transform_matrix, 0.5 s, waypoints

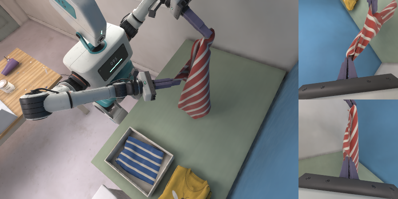R 492 54 339, 61 74 -30, 77 -64 0, 2. L 563 167 540, 84 -9 -53, -44 45 -77, 3. Base. Camera 770 -321 1004, -43 30 -85, 80 57 -20
right matrix: 0.186 0.772 0.608 0.492 0.230 -0.636 0.737 0.054 0.955 0.003 -0.296 0.339; gripper: 0.002
left matrix: -0.309 -0.444 0.841 0.563 -0.887 0.453 -0.087 0.167 -0.342 -0.773 -0.534 0.540; gripper: 0.003
base: 0.000 0.000 0.000

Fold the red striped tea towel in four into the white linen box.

right matrix: 0.191 0.821 0.539 0.494 0.277 -0.571 0.773 -0.001 0.942 0.001 -0.336 0.376; gripper: 0.000
left matrix: -0.297 -0.473 0.830 0.559 -0.953 0.208 -0.222 0.196 -0.068 -0.856 -0.512 0.517
